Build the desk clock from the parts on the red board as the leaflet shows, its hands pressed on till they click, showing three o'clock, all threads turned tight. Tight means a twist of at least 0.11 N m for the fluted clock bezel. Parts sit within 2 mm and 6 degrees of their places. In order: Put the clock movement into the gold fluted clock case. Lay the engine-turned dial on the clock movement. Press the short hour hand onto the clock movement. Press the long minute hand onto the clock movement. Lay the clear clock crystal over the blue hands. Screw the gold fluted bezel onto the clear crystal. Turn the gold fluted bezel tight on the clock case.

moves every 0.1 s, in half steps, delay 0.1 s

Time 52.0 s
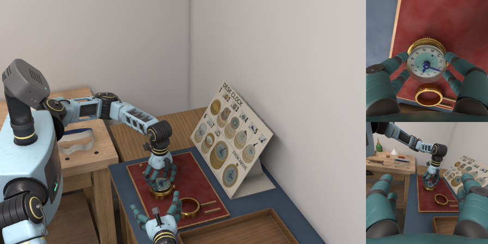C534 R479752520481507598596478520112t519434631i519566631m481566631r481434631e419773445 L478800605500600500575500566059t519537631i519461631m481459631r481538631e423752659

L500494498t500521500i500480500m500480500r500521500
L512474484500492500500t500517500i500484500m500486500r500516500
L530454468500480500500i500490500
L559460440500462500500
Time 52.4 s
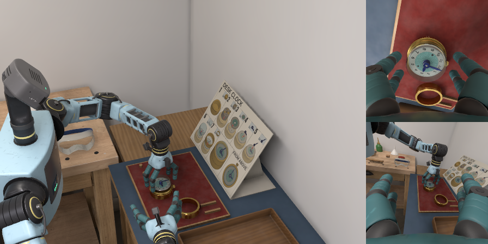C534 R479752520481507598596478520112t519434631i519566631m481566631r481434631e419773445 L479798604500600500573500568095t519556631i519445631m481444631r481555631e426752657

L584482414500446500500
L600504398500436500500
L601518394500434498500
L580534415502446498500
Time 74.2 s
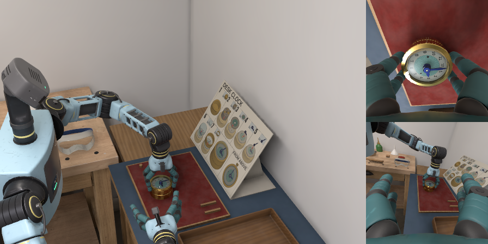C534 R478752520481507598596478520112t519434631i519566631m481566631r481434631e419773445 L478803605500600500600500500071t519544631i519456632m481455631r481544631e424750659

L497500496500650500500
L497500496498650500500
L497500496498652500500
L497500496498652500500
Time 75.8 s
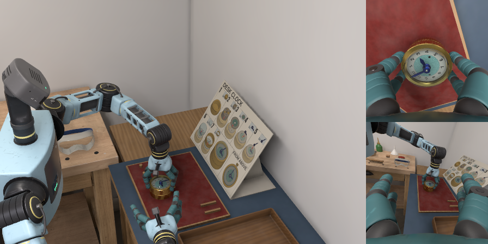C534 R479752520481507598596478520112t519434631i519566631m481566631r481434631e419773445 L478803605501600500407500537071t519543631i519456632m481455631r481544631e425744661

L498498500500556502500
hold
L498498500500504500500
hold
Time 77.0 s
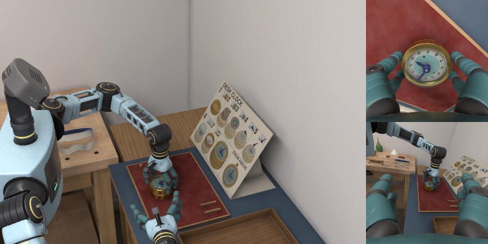C534 R479752520481507598596478520112t519434631i519566631m481566631r481434631e419773445 L478803605500600500418500558083t519550631i519451632m481450631r481549632e425743661

L498500500500440500500t500501500
L498500500500402500500t500499500i500501500m500501500
L496500499500382500500
L496500499500376500500
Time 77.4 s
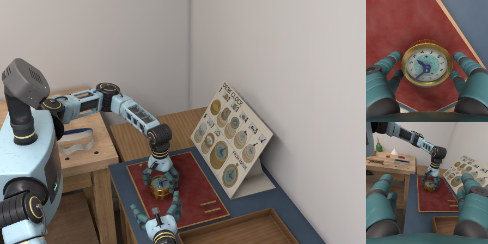C534 R479752520481507598596478520112t519434631i519566631m481566631r481434631e419773445 L478803605500600500403500525087t519552631i519449631m481448631r481551632e425744661

L498498498500374500500
L498498500502374500500e502502498
L498500500502374500500
L498500500500374500500
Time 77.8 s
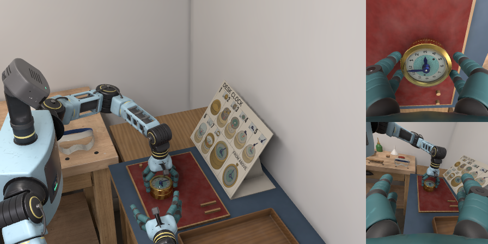C534 R479752520481507598596478520112t519434631i519566631m481566631r481434631e419773445 L477803605500600500411500454086t519551631i519449631m481449631r481551632e425745660

L498500498500374500500
L498498500500396500500
L498498500500436500500
L498498500500472500500
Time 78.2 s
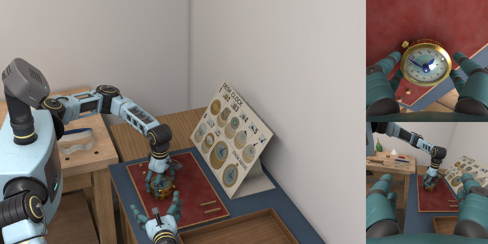C534 R479752520481507598596478520112t519434631i519566631m481566631r481434631e419773445 L477803605500600500459500409086t519551631i519449631m481449631r481551632e424746660

hold
hold
L498500500
Lt500493500i500506500m500505500r500495500
L498498500t500487500i500512500m500511500r500489500
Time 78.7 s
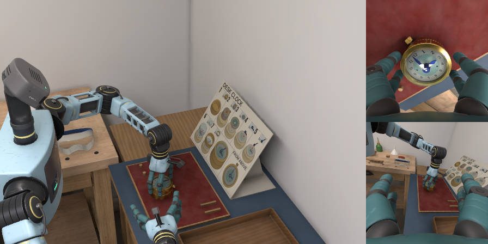C534 R479752520481507598596478520112t519434631i519566631m481566631r481434631e419773445 L477803605500600500466500406086t519551631i519449631m481449631r481551632e424746660

Lt500488500m500511500
Lt500499500i500499500m500504500r500490500
Lt500494500i500510500m500508500r500494500
Lt500487499i500521499m500519499r500484499
L498500500500504500500t500481499i500530497m500528498r500476498
L498500500500534500500
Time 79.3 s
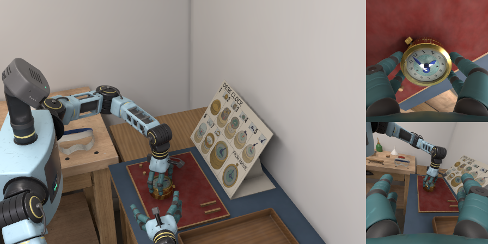C534 R479752520481507598596478520112t519434631i519566631m481566631r481434631e419773445 L478803605500600500465500406073t519543631i519455631m481454631r481543631e424746660

L498500500500570498500i500528497
L498500500500596498500
L498500500500606498500
L498500500500610500500
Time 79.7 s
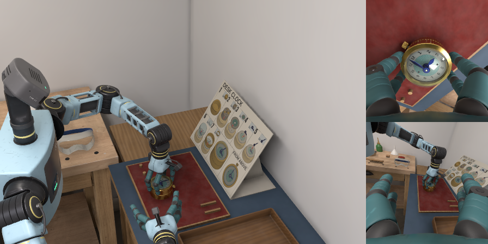C534 R479752520481507598596478520112t519434631i519566631m481566631r481434631e419773445 L477803605500600500432500426072t519543631i519455631m481455631r481543632e424746660

L498500500500606500500
L498500500500588500500
L498500500500566500500
L498500500500546500500
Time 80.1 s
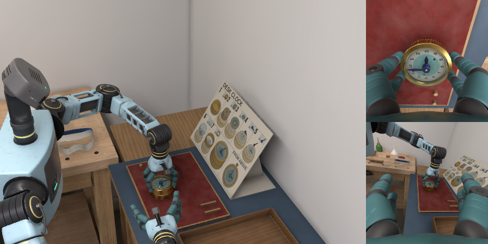C534 R479752520481507598596478520112t519434631i519566631m481566631r481434631e419773445 L477803605500600500405500470072t519543631i519455631m481455631r481543632e425745660

L498500500500532500500
L498500498500524500500
L498500498500520500500
hold
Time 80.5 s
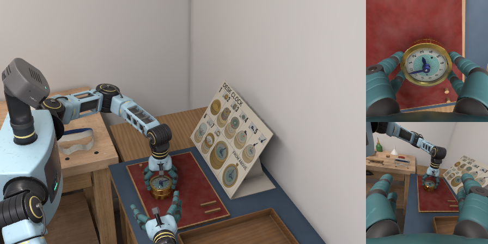C534 R479752520481507598596478520112t519434631i519566631m481566631r481434631e419773445 L477803605500600500400500492072t519543631i519455631m481455631r481543632e425745660

hold
L498500500
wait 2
Lt500491500i500514500m500513500r500488500
L498498500t500499500i500499500m500501500r500501500
Lt500502500i500498500m500498500r500502500
Lt500504500i500496500m500496500r500504500
Lt500512500i500490500m500490500r500510500
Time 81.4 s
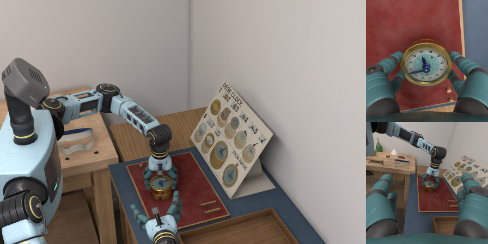C534 R479752520481507598596478520112t519434631i519566631m481566631r481434631e419773445 L477803605500600500400500498076t520545631i519453631m481453631r481545632e425744660

L498494500t499518499i500484499m500483499r500517499
L498462500500502498500t499513500i500489500m500488500r500513500
L502422500499502492500t499506500m500494500
L514388500498500468500i500499500r500502500
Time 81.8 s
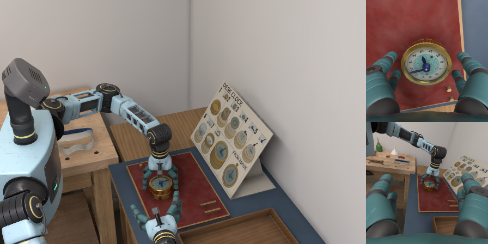C534 R479752520481507598596478520112t519434631i519566631m481566631r481434631e419773445 L478800605500600500400501498105t519561631i519439631m481439631r481560631e425743661

L526374501498500442500
L540376501499500413500
L546386500499500399500
L546402498499500399500
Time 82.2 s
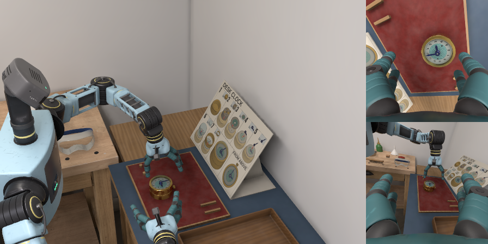C534 R479752520481507598596478520112t519434631i519566631m481566631r481434631e419773445 L483780605534594499406534498105t519561631i519439631m481439631r481560632e417737667

L540418497498502411500
L526446497498502440500
L514470496
hold
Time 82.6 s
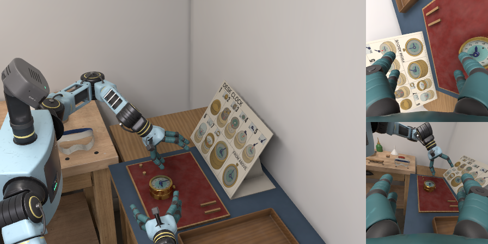C534 R479752520481507598596478520112t519434631i519566631m481566631r481434631e419773445 L490767604572569498431572498105t519561631i519439631m481439632r481560631e410736670

hold
L498500500
hold
hold
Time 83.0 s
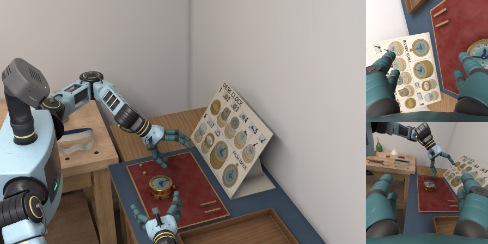C534 R479752520481507598596478520112t519434631i519566631m481566631r481434631e419773445 L491766604574567498433574498105t519561631i519439631m481439632r481560631e410736671

hold
hold
hold
hold
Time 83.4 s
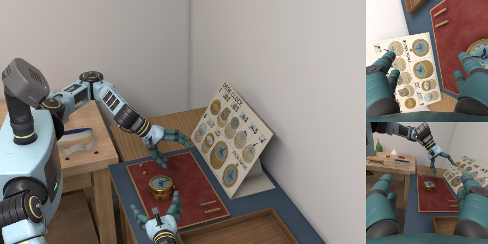C534 R479752520481507598596478520112t519434631i519566631m481566631r481434631e419773445 L491767604574567498433574498105t519561631i519439631m481439632r481560631e410736671

hold
hold
hold
hold
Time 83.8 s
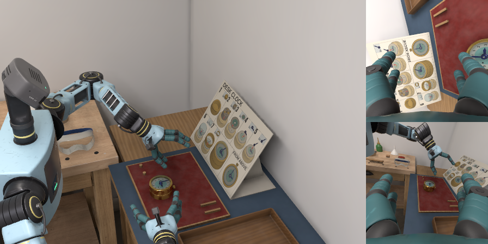C534 R479752520481507598596478520112t519434631i519566631m481566631r481434631e419773445 L491767604574567498433574498105t519561631i519439631m481439632r481560631e410736671

done
